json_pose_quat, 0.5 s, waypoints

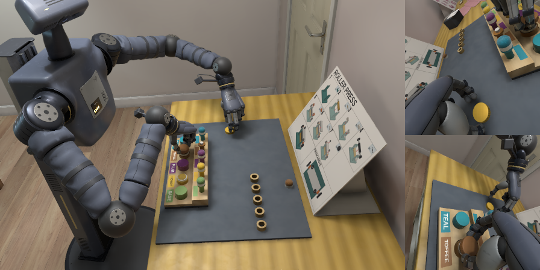R 381 17 70, 0 0 -100, 41 91 0, 31, tips 15 24 124, 24 69 125, 6 70 125, -10 42 56, -22 42 51. L 526 196 43, 0 -1 -100, -44 90 -1, 47, tips 14 -15 124, 24 -77 125, 6 -78 126, -10 -40 66, -22 -39 59. Base. Camera 679 -892 848, -19 77 -61, 98 17 -9
{"right": {"position": [0.381, 0.017, 0.070], "rotation": [0.002, 0.211, 0.977, 0.000], "gripper": 0.031, "thumb": [0.015, 0.024, 0.124], "index": [0.024, 0.069, 0.125], "middle": [0.006, 0.070, 0.125], "ring": [-0.010, 0.042, 0.056], "little": [-0.022, 0.042, 0.051]}, "left": {"position": [0.526, 0.196, 0.043], "rotation": [0.002, 0.226, -0.974, 0.003], "gripper": 0.047, "thumb": [0.014, -0.015, 0.124], "index": [0.024, -0.077, 0.125], "middle": [0.006, -0.078, 0.126], "ring": [-0.010, -0.040, 0.066], "little": [-0.022, -0.039, 0.059]}, "base": [0.000, 0.000, 0.000]}

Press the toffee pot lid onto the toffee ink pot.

{"right": {"position": [0.381, 0.017, 0.066], "rotation": [0.002, 0.210, 0.978, -0.001], "gripper": 0.016, "thumb": [0.016, 0.050, 0.116], "index": [0.022, 0.056, 0.122], "middle": [0.006, 0.056, 0.120], "ring": [-0.011, 0.042, 0.056], "little": [-0.021, 0.041, 0.052]}, "left": {"position": [0.525, 0.196, 0.043], "rotation": [0.001, 0.226, -0.974, 0.002], "middle": [0.006, -0.078, 0.125], "little": [-0.022, -0.039, 0.060]}}
